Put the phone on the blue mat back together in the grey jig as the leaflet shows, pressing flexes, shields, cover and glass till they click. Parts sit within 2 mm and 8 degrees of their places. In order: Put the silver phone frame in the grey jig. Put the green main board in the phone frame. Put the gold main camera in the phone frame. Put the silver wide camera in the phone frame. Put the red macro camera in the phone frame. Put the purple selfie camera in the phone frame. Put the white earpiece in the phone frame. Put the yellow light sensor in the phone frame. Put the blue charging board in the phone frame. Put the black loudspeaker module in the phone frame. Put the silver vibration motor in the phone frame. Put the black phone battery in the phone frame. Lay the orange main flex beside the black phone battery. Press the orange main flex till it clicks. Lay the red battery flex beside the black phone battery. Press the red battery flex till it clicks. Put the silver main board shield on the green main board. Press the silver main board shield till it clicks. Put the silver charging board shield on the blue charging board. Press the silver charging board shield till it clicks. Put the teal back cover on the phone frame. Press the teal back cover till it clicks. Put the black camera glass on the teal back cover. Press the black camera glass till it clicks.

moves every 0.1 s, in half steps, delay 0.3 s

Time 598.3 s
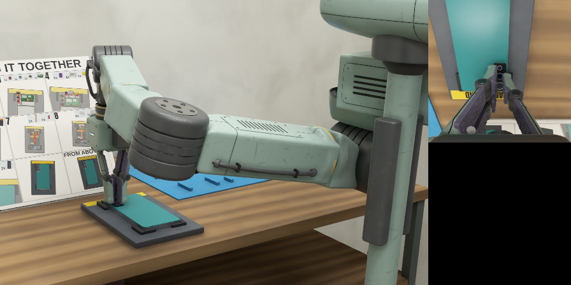C515 R453610552500600500418500443007e484560468

R530462498500500500540
R524476498500500500540e504490499
R517484499500500500540e502498499
R510494499499500498540
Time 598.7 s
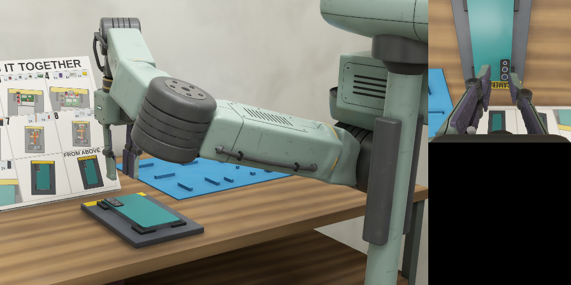C515 R458597552500600500418500443031e486553468

R503498500499500498540
R500500500500500500540
R500500500500500500540
R500500500500500500535
